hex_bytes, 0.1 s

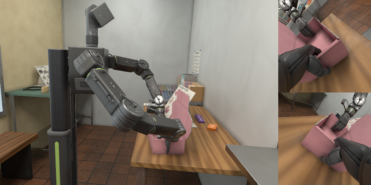R 169 483 923, 1 100 7, -4 -7 100, 5, tips 13 33 104, 17 50 105, 3 51 104, -11 52 102, -24 52 92. L 149 473 1169, -1 100 9, -10 -9 99, 30, tips 13 -21 103, 17 -64 105, 4 -64 105, -11 -66 102, -23 -61 92. Base. Camera 503, 1 19 98, 100 -4 0

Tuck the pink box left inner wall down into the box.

800800800800800800FFF80080080080080080080080080080080080080080080080380B7FD8168077E8D4880D7F17FA8008008008008008008008008007FF811800800800800
